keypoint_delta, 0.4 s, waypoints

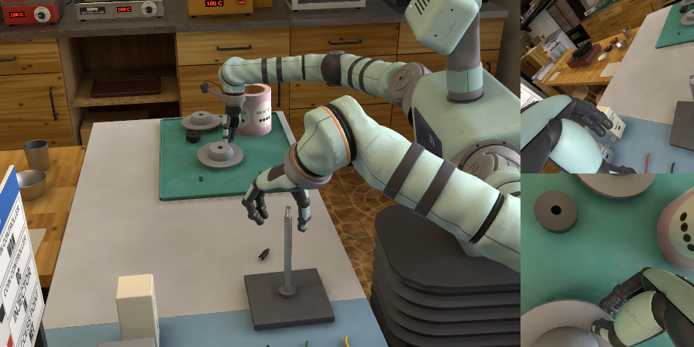R -107 744 1615, -20 71 -67, 21 70 68, 1, tips 12 32 103, 18 45 104, 8 46 105. L 25 474 764, 9 98 15, 89 -1 -46, 50, tips 13 -8 105, 18 -71 105, 4 -70 105. Base. Camera 776, -1 46 89, 100 1 0

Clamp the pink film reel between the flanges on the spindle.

R495421475502504504500498498t507533480i499478487m497489494 L500500500504500499496500503t500500500i500500500
